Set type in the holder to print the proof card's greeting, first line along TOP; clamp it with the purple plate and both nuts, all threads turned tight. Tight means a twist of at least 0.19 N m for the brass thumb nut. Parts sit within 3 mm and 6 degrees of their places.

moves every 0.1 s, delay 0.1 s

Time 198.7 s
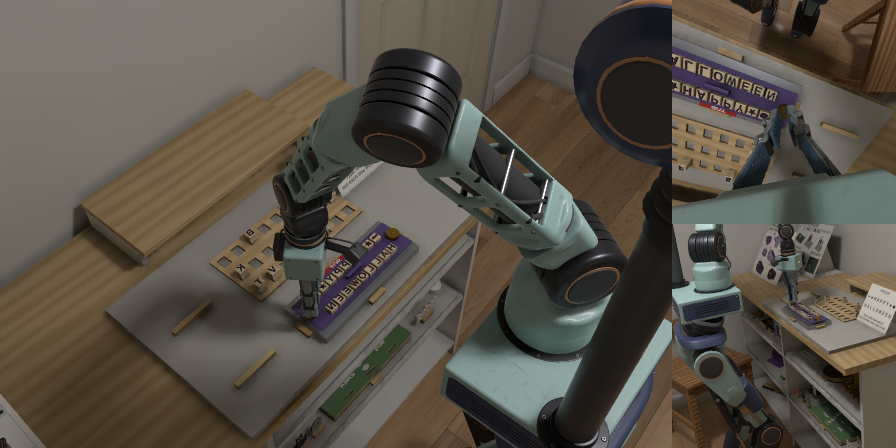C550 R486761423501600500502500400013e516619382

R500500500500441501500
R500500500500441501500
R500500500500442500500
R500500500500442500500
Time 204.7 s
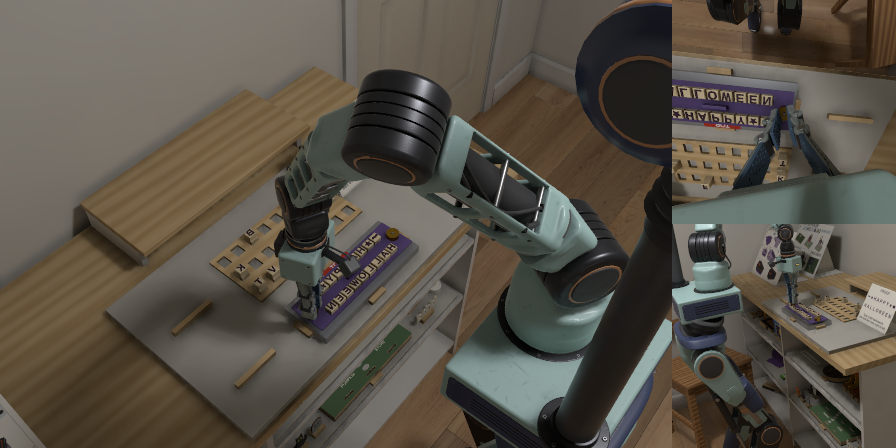C550 R486762423500600500466500406013e513623377

R499494500500476500500
R500497499500454500500
R499499500500444500500e507491518
R500500501500441500500
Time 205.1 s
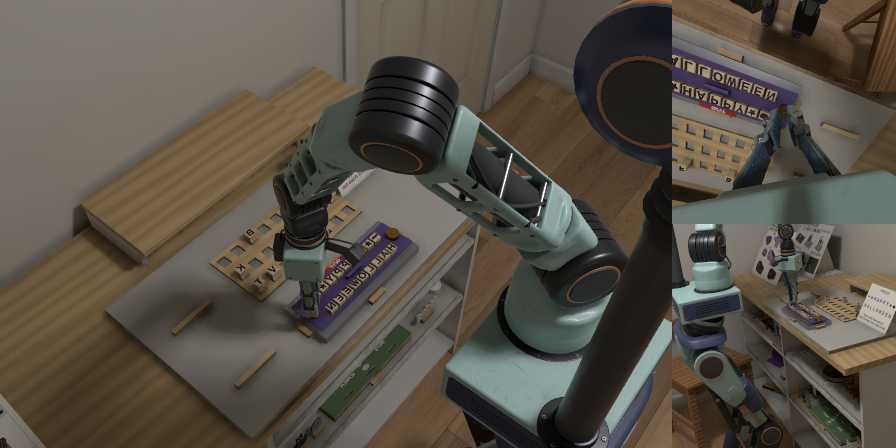C550 R486761423501600500502500400013e515620380

R499500500500441500500
R500500500500441500500
R500499500500441500500
R500500500500441500500
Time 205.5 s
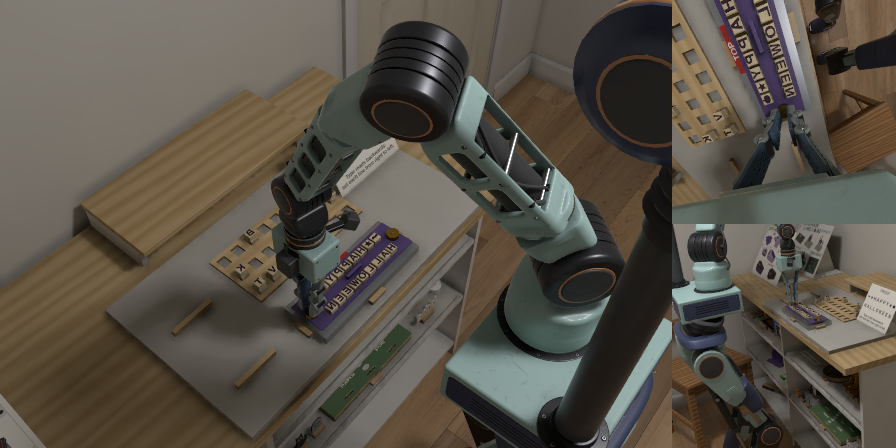C550 R486761423501600500579500438013e518617388

R500500500499441500500
R500500500499441500500
R500500500500441500500
R500500499500442500500
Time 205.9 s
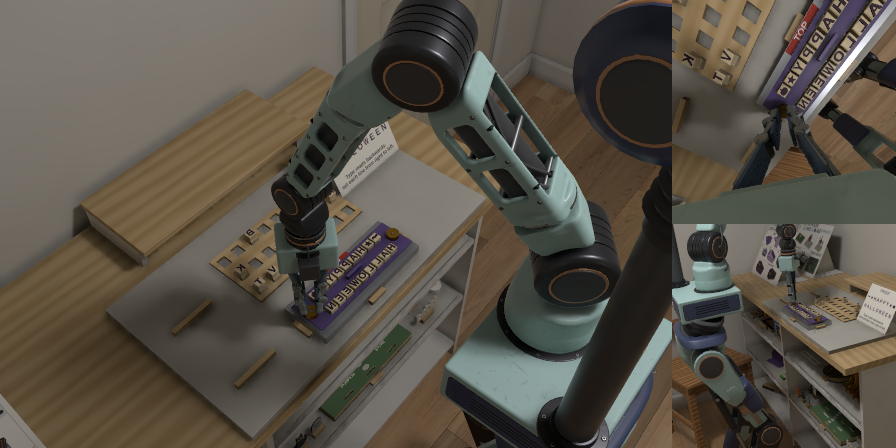C550 R486761423501600500597500523013e522615398

R500500500500441500500
R500500501500442500500
R500500500500442500500
R500500499500441500500
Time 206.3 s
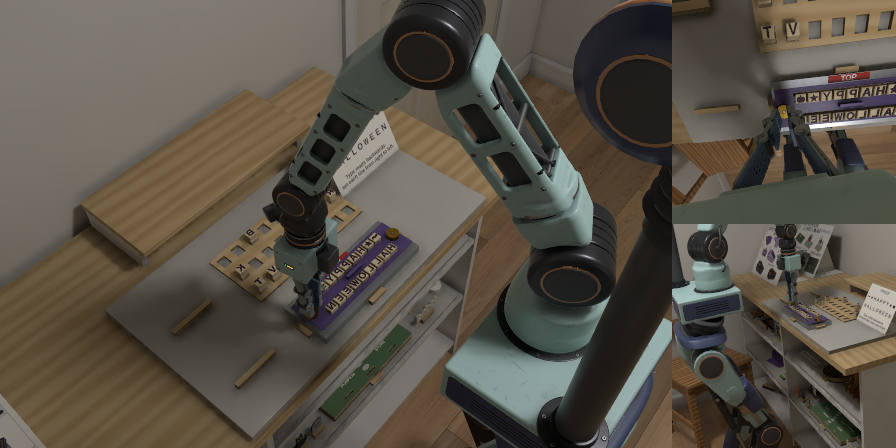C550 R486761423501600500543500590013e524614405

R500500500500442500500
R500501500500441500500
R500501500500442500500e506502516
R500500499499442500500
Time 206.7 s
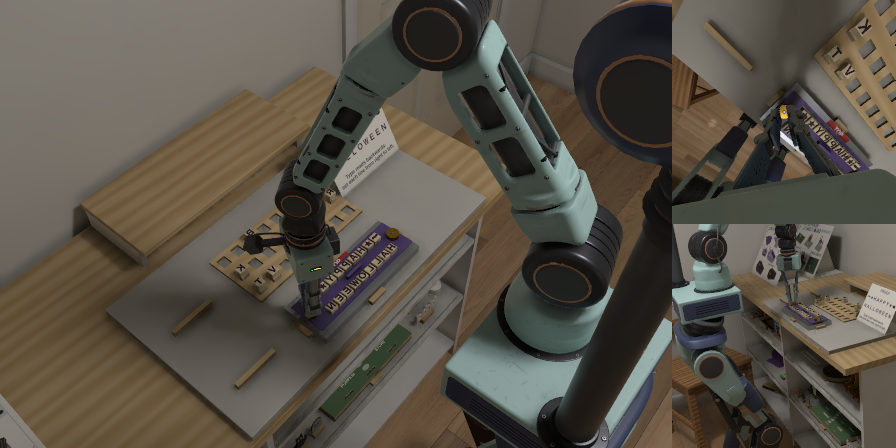C550 R486761423501600500456500590013e527614413

R500500499499441500500
R500500500500442501500
R500500500500442501500
R501500500500441500500e506504517
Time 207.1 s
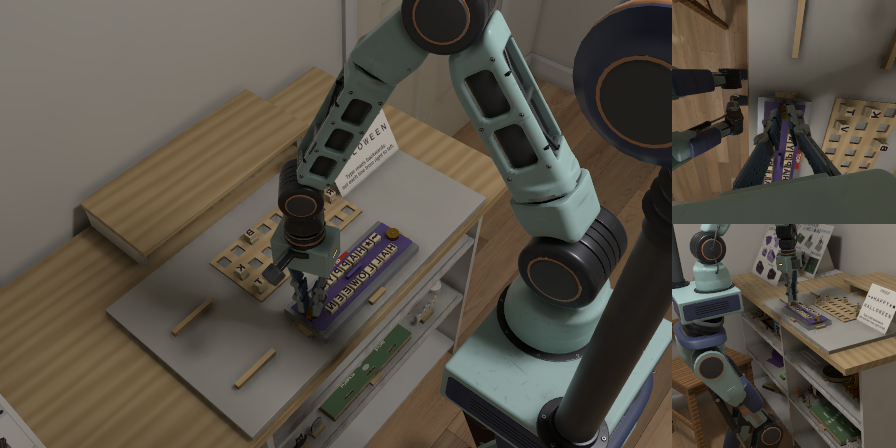C550 R486761423500600500403500523013e530615421

R500501500500441500500
R500501500500441500500
R500500500500442501500
R501501500500446501500
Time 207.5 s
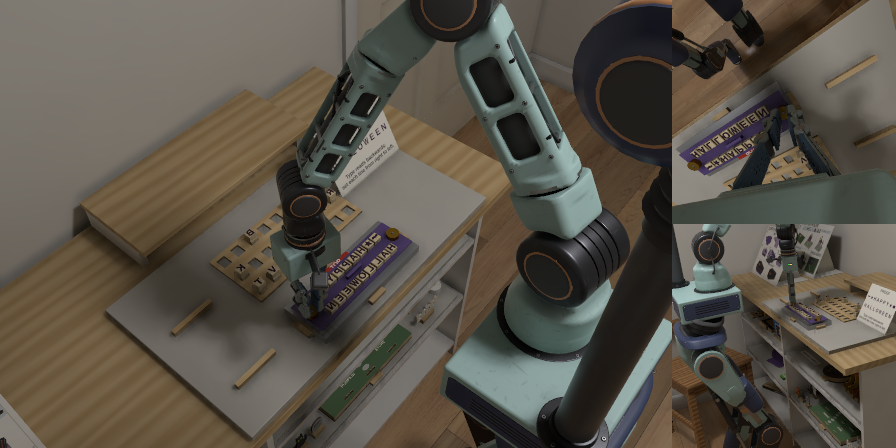C550 R486761423501600500421501438013e533618429

R500505500500467500500
R500509500500493500500
R500507500500523500500
R500504500500547500500
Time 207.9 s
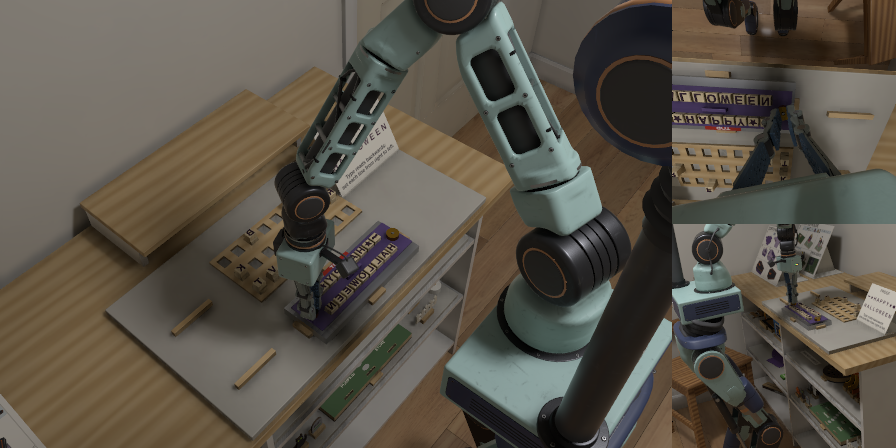C550 R486763423500600500461500408013e534620434

R500504500499558499500
R500504500499561500500
R501504500500560500500
R501504499500560500500
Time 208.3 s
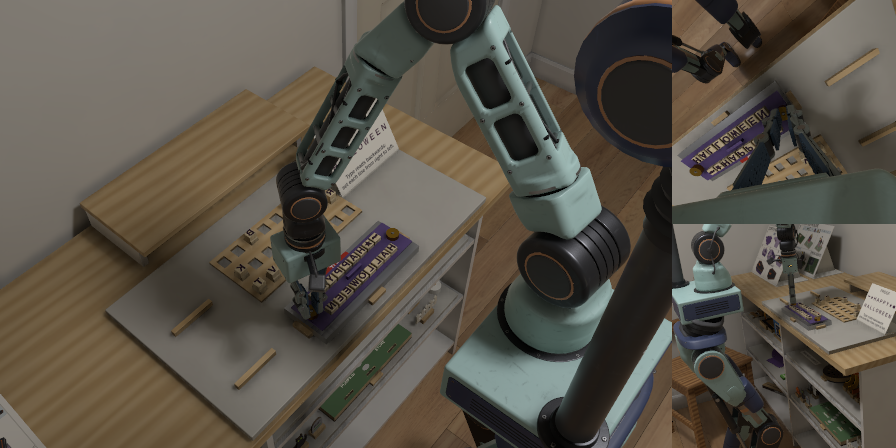C550 R486763423500600500407500462012e531618427

R500504499499560500500
R500504499499561500500
R500504499500561499500
R500504499500561499500
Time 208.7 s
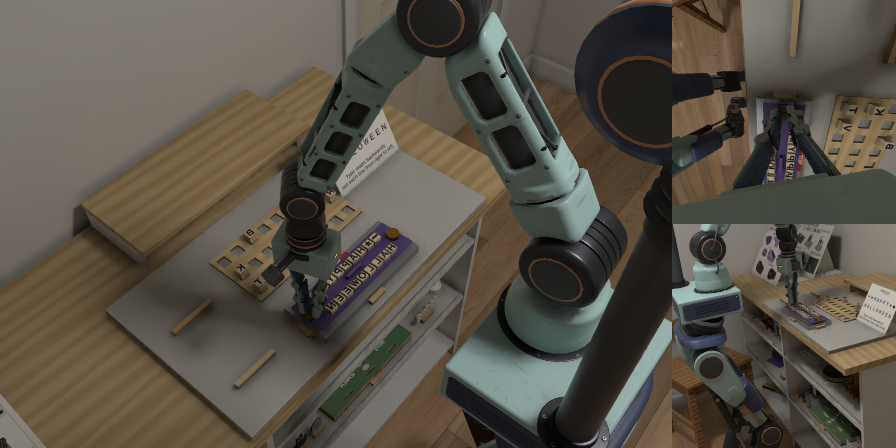C550 R486763423500600500412500548012e528616419

R500504499500561500500
R500504499500560500500
R500504499500560500500
R500505499500560500500e489502479
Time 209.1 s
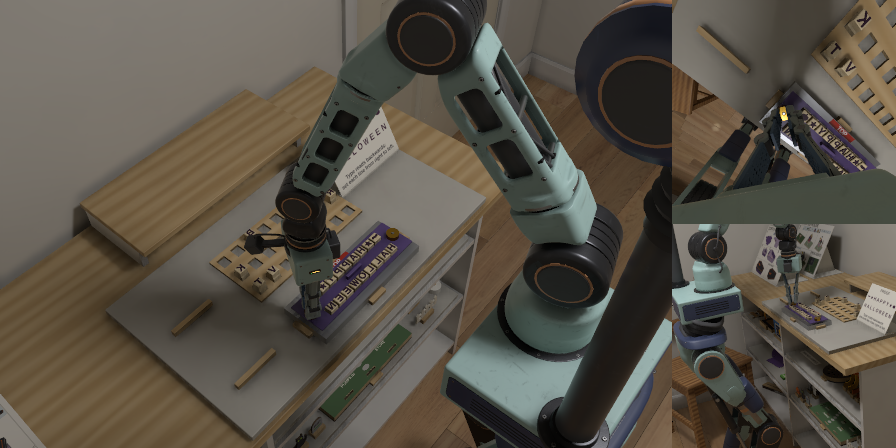C550 R486763423500600500482500598012e525615411

R500505499499561500500e489503479
R500505499499561500500e489504481
R500506499500561499500e489505482
R500506499500560499500e489506483
